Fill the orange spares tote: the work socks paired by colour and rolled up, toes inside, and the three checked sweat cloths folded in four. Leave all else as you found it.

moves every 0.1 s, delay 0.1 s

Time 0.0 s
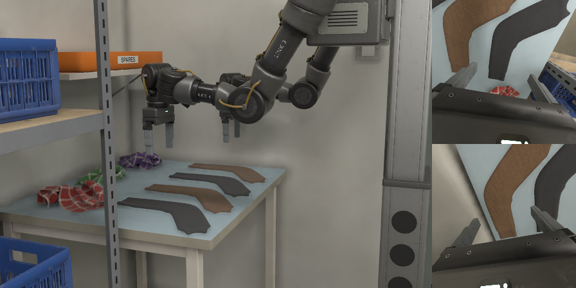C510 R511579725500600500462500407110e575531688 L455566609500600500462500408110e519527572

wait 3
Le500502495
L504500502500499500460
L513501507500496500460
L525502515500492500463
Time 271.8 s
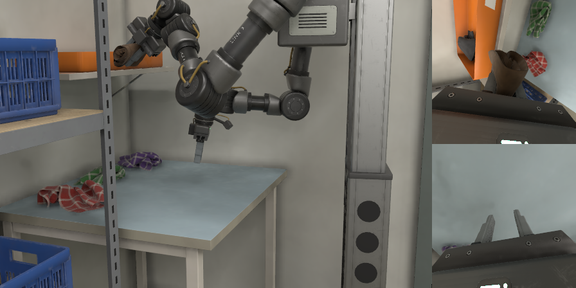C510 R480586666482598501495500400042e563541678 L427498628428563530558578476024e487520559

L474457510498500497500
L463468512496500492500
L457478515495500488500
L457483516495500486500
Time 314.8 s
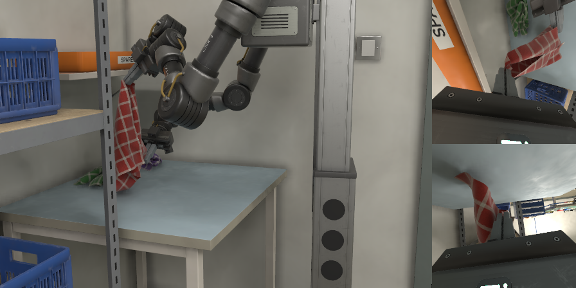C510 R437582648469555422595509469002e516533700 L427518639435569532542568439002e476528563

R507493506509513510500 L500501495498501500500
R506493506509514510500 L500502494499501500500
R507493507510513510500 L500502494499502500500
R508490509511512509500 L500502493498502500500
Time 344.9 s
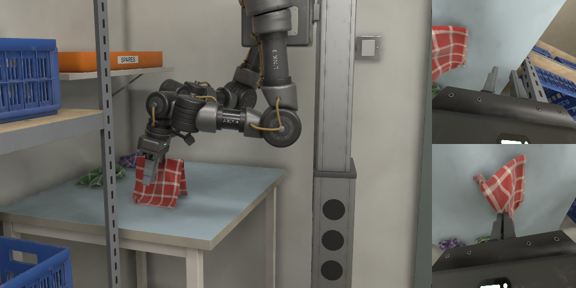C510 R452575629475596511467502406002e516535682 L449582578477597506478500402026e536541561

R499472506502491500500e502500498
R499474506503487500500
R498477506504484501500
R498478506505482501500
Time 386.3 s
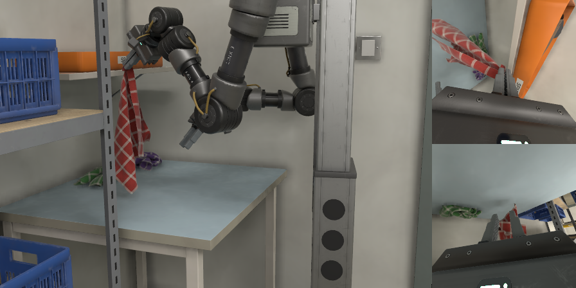C510 R469573661439572467549502413024e576538689 L428505637438559552453419535002e498535579

hold
hold
hold
hold
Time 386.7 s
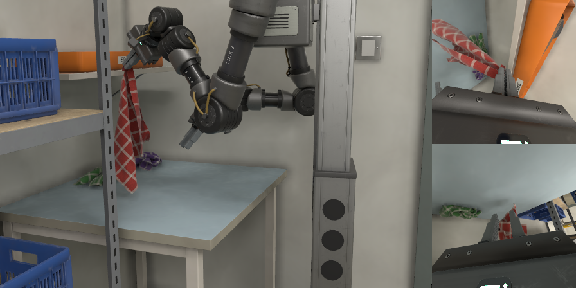C510 R469573661439572467549502413024e576538689 L428505637438559552453419535002e498535579

hold
hold
hold
hold
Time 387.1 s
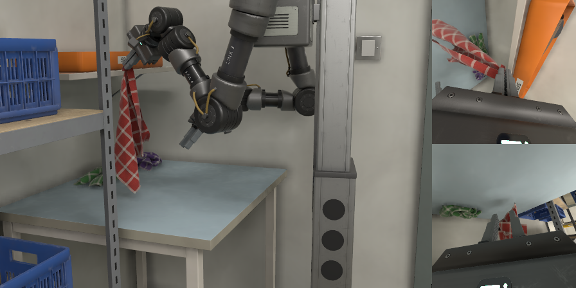C510 R469573661439572467549502413024e576538689 L428505637438559552453419535002e498535579

hold
hold
hold
hold
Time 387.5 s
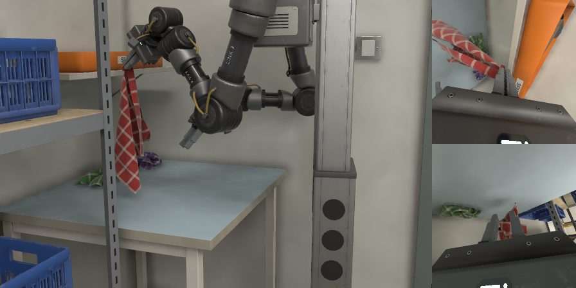C510 R469573661439572467549502413024e576538689 L428505637438559552453419535002e498535579

hold
hold
hold
hold
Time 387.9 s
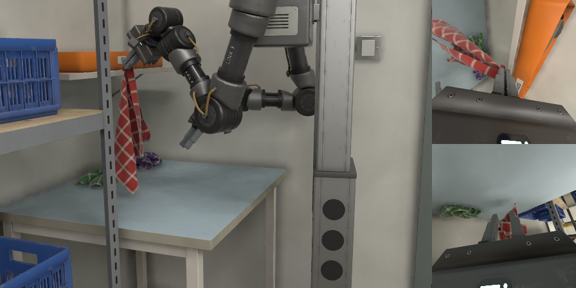C510 R469573661439572467549502413024e576538689 L428505637438559552453419535002e498535579

hold
hold
hold
L500500500503498498500
L500499500505495496500
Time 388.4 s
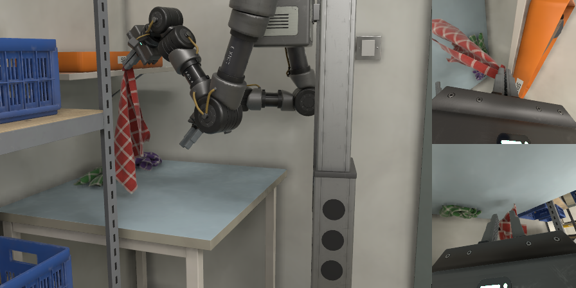C510 R469573661439572467549502413024e576538689 L428505637438559552452419534002e498535579

L501499500509492494500
L500499500511489492500
L500500500513488490500
L500499500513487490500
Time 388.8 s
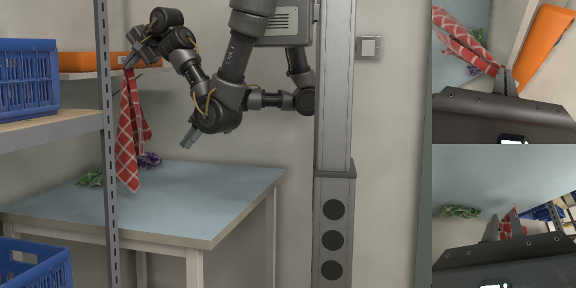C510 R469573661439572467549502413024e576538689 L428505637437558551440421515002e497535578

L500500500512488491500
L500500500512488491500
L500500500513488490500
L500499500513487490500
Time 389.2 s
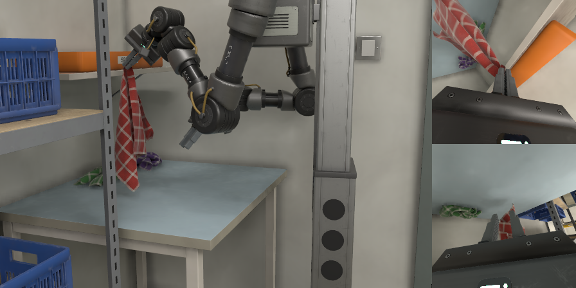C510 R469573661439572467549502413024e576538689 L428505637436558551430429492002e496535576

L500499500513487490500
L500499500513487491500
L501500500513488490500
L501499500512488490500
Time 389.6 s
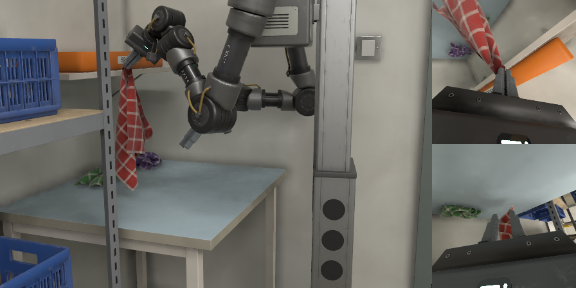C510 R469573661439572467549502413024e576538689 L428505637434557549426440470002e494535574

L501500500513488490500
L500500500513488491500
L500500499513488490500
L500500499513488490500
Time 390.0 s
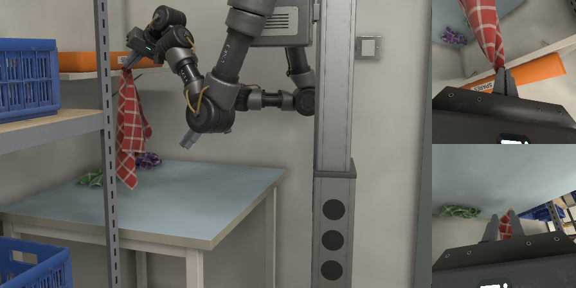C510 R469573661439572467549502413024e576538689 L428505637434558548426460447002e492535573

L500500500514488490500
L500500500514488490500
L500500500514488490500
L500500500513488490500
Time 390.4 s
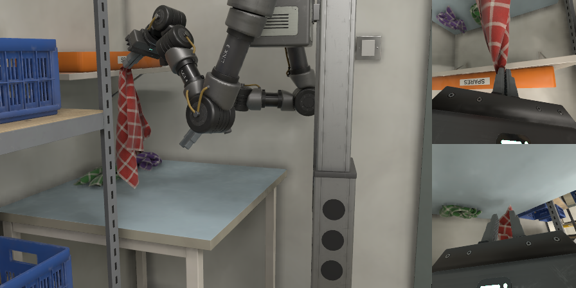C510 R469573661439572467549502413024e576538689 L428505637434558548432481429002e493535573

L500500500513489490500
L500500500513489490500
L500500500513489490500
L500499500513489491500
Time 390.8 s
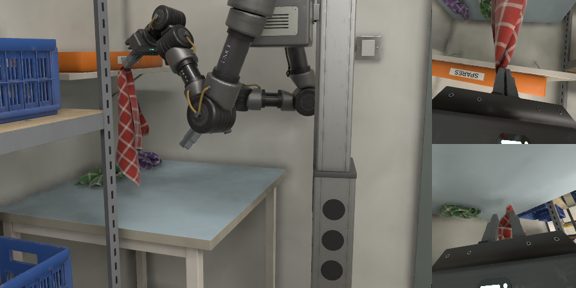C510 R469573661439572467549502413024e576538689 L428505637434558548443503418002e493535574

L500500500511490492500
L501500500508493494500
L500500500505496496500
L500500500503497498500
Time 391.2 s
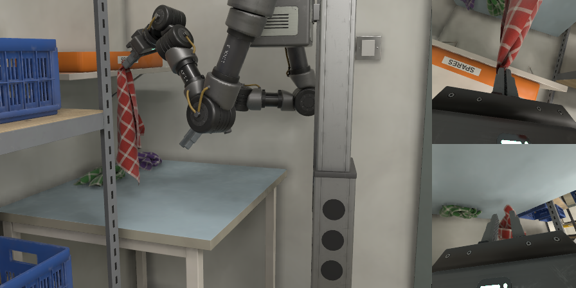C510 R469573661439572467549502413024e576538689 L428505637435558549452518414002e493535574

hold
L500499500501500500500
hold
hold
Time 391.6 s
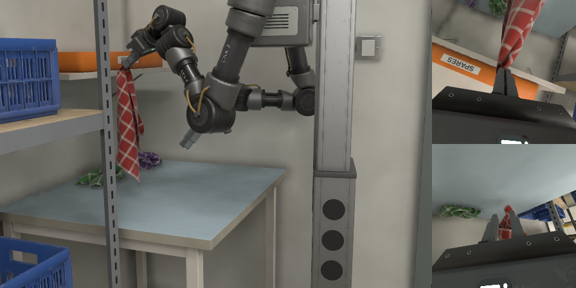C510 R469573661439572467549502413024e576538689 L428505637434558549453520414002e494535574

hold
L500500500
hold
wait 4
R494496500499500501512
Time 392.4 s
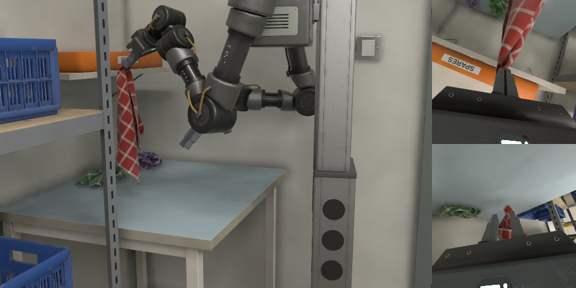C510 R469573661439572467549502413024e576538689 L428505637434557549453520414002e494535574

R487492500499501503500
R477487500497501505500
R471484500496501506500
R467481501496500506500
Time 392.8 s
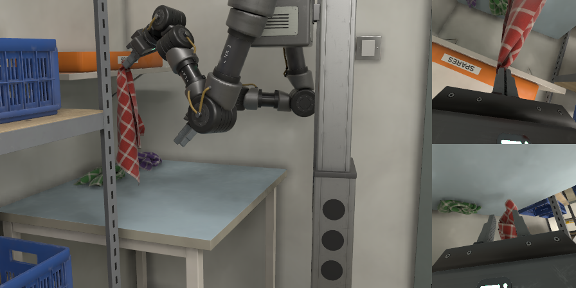C510 R461569661434567466548502412036e570539690 L428505637434557549453520414002e494535574

R466481499496500507500
R467482494495501508500
R470484489493501509500
R475486487494501509500
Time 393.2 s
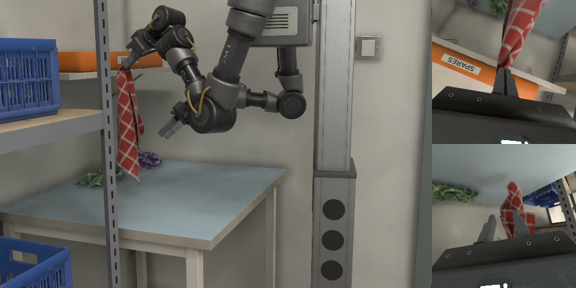C510 R450562660429559463547501412036e563540691 L428505637434557549453520414002e494535574

R481490490496501507500
R488493494497501504500
R493496497498500503500
R497498498
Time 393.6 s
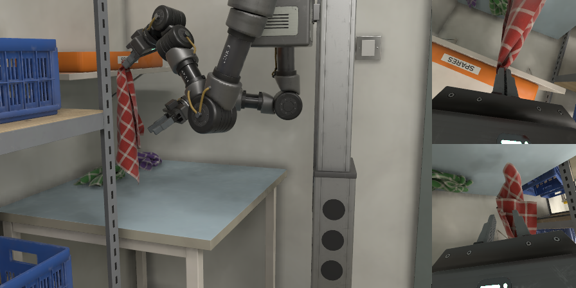C510 R442559656424551460546500411036e558541686 L428505637434557549453520414002e494535574

hold
hold
hold
hold
R496501498
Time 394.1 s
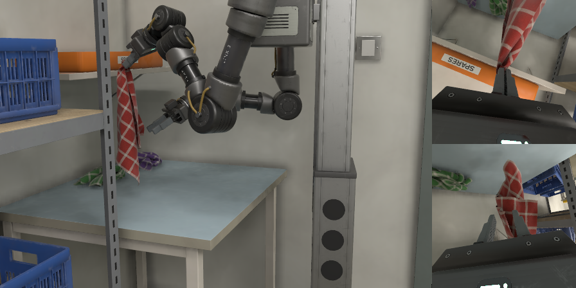C510 R442558656423550460547500412036e558541686 L428505637434557549453520414002e494535574

R491501496
R484501493499500501500
R479501491499500502500e484501488
R481501491499500502500
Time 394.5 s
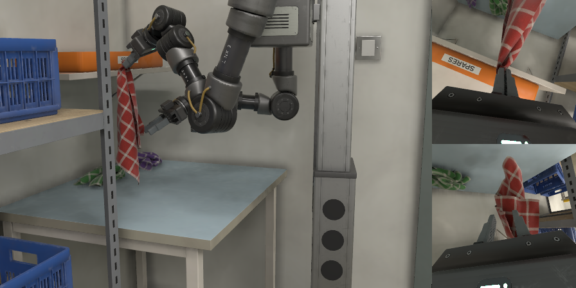C510 R437559653423549459547500412036e553541684 L428505637434557549453520414002e494535574

R486501494
R491500496500500501500
R495500498
hold
